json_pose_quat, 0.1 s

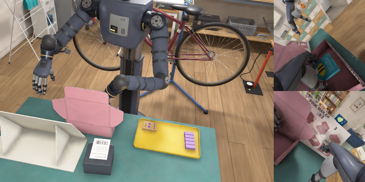R 597 -151 189, 0 0 -100, 97 24 0, 96, tips 15 -12 123, 21 106 124, 4 106 125, -13 107 122, -28 104 102. L 561 126 106, 13 4 -99, -25 97 0, 64, tips 15 -6 124, 21 -85 125, 4 -85 125, -13 -85 122, -27 -82 109. Base. Camera 1345 619 969, -74 -28 -62, -41 91 7
{"right": {"position": [0.597, -0.151, 0.189], "rotation": [0.001, -0.614, -0.789, -0.002], "gripper": 0.096, "thumb": [0.015, -0.012, 0.123], "index": [0.021, 0.106, 0.124], "middle": [0.004, 0.106, 0.125], "ring": [-0.013, 0.107, 0.122], "little": [-0.028, 0.104, 0.102]}, "left": {"position": [0.561, 0.126, 0.106], "rotation": [0.067, -0.123, 0.990, 0.011], "gripper": 0.064, "thumb": [0.015, -0.006, 0.124], "index": [0.021, -0.085, 0.125], "middle": [0.004, -0.085, 0.125], "ring": [-0.013, -0.085, 0.122], "little": [-0.027, -0.082, 0.109]}, "base": [0.000, 0.000, 0.000]}

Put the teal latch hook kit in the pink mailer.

{"left": {"position": [0.561, 0.126, 0.096], "rotation": [0.067, -0.123, 0.990, 0.010], "gripper": 0.049, "thumb": [0.015, -0.027, 0.122], "index": [0.020, -0.073, 0.125], "middle": [0.004, -0.078, 0.124], "ring": [-0.013, -0.082, 0.122], "little": [-0.028, -0.083, 0.109]}}
